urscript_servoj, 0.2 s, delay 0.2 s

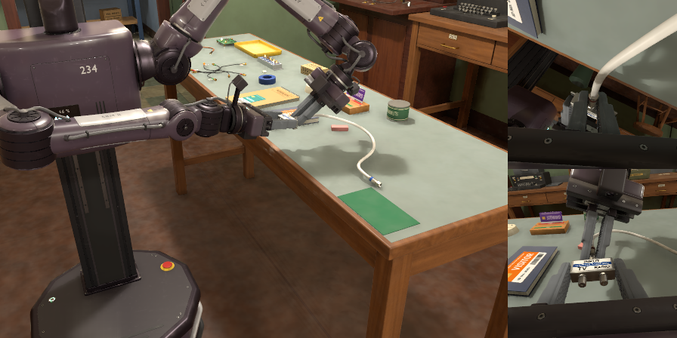R joints 83 -19 -97 82 -7 -8 -94, 274 450 880, -8 97 -23, 100 9 0, 54. L joints -8 143 -54 96 11 93 59, 271 490 875, -21 -69 -69, 93 8 -36, 11. Torso joints 507. Camera 1216 -47 1312, -81 35 -47, 41 91 -2
servoj([1.4547, -0.3340, -1.6877, 1.4380, -0.1216, -0.1369, -1.6433]) # right
rq_move(130) # right
servoj([-0.1399, 2.5019, -0.9342, 1.6792, 0.1867, 1.6277, 1.0328]) # left
rq_move(231) # left
set_torso([0.507])

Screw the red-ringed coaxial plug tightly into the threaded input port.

servoj([1.4553, -0.3345, -1.6864, 1.4372, -0.1221, -0.1393, -1.6417]) # right
rq_move(152) # right
servoj([0.3162, 2.5218, -1.2820, 1.8899, 0.3956, 1.2930, 0.7012]) # left
rq_move(254) # left
